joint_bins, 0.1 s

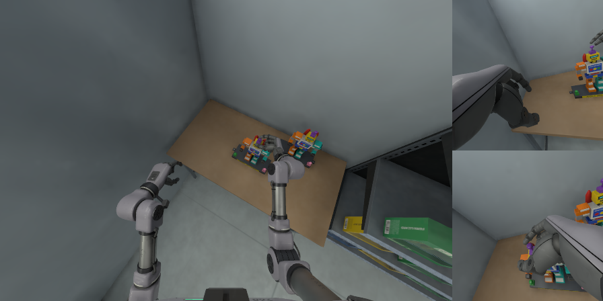R joints 2 -5 105 14 -50 58, 566 -169 311, 45 74 -49, 78 -60 -18, 21, tips 14 22 125, 23 72 126, 5 44 74, -11 40 66, -27 38 59. L joints -21 4 136 20 -58 0, 404 215 331, 31 -29 -91, -94 7 -34, 32, tips 15 -14 124, 23 -78 126, 5 -43 74, -11 -40 66, -27 -38 59. Torso joints 670. Base. Head 0 66. Camera 219 0 980, 41 0 -91, 0 -100 0

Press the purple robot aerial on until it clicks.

123 130 144 130 116 113 56 128 127 128 128 128 128 128 128 128 128 128 128 128 128 128 128 128 128 128 128 128 84 128 128 128 128 128 128 128 128 128 128 128 128 128 128 128 128 128 128 128 128 128
